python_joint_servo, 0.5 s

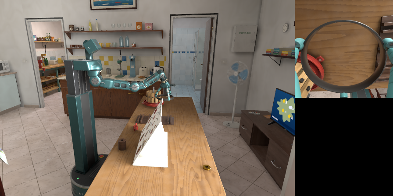R joints -27 73 49 25 -90 145, 617 327 153, 0 0 -100, -36 -93 0, 148, tips 0 -89 149, 77 45 150, -77 44 149. Torso joints 548. Base. Camera 1069 -1325 635, -34 90 -28, 93 36 0
arm.servo_j([-0.471, 1.271, 0.854, 0.445, -1.570, 2.535])
arm.gripper.move(0.148)
arm.move_thumb(0.000, -0.089, 0.149)
arm.move_index(0.077, 0.045, 0.150)
arm.move_middle(-0.077, 0.044, 0.149)
torso.move(0.548)
base.move(0.000, 0.000, 0.000)

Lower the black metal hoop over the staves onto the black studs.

arm.servo_j([-0.476, 1.264, 0.881, 0.441, -1.585, 2.545])
arm.gripper.move(0.147)
arm.move_thumb(0.000, -0.072, 0.154)
arm.move_index(0.053, 0.029, 0.158)
arm.move_middle(-0.056, 0.030, 0.156)
base.move(-0.011, 0.000, -0.020)
